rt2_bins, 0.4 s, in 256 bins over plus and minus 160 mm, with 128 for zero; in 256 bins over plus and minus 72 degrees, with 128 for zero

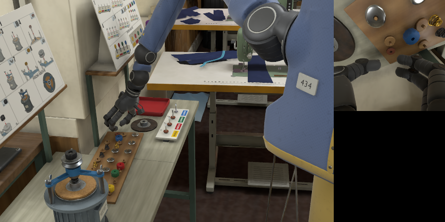R 192 -933 44, 27 -36 -89, 95 23 19, 31, tips 0 -29 158, 15 24 160, -15 24 160. Base. Camera 1062 538 936, -55 -71 -44, -78 63 -4

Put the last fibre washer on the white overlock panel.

0 132 131 127 129 128 127 216 128 131 127 128 127 127 128 127 127 128 128 128
